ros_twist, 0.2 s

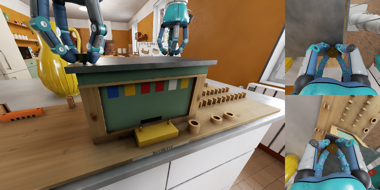R 510 -240 200, 3 0 -100, -93 36 -2, 23, tips 0 -18 123, 17 0 122, 0 19 123, -20 0 122. L 368 13 200, 1 3 -100, -72 -70 -2, 24, tips 0 19 123, 18 0 123, 0 -19 123, -20 0 122. Base. Head -17 24. Camera 164 -27 208, 87 -27 -41, -30 -96 0

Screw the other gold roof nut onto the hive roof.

right_twist: {linear: {x: -0.001, y: 0.003, z: 0.003}, angular: {x: 0.02, y: 0.01, z: -1.92}}
right_gripper: {position: 0.008}
right_thumb: {thumb_x: 0.000, thumb_y: 0.000, thumb_z: 0.000}
right_index: {index_x: -0.001, index_y: -0.005, index_z: -0.001}
right_middle: {middle_x: 0.000, middle_y: 0.000, middle_z: 0.000}
right_ring: {ring_x: 0.000, ring_y: 0.000, ring_z: 0.000}
left_twist: {linear: {x: -0.006, y: 0.004, z: -0.001}, angular: {x: -0.03, y: 0.01, z: -1.93}}
left_gripper: {position: 0.009}
left_thumb: {thumb_x: 0.000, thumb_y: -0.005, thumb_z: -0.004}
left_index: {index_x: 0.000, index_y: 0.000, index_z: 0.000}
left_middle: {middle_x: 0.000, middle_y: -0.006, middle_z: 0.003}
left_ring: {ring_x: -0.004, ring_y: 0.000, ring_z: 0.005}
cmd_vel: {linear: {x: 0.000, y: 0.000}, angular: {z: 0.00}}
head: {pan: 0.00, tilt: 0.00}
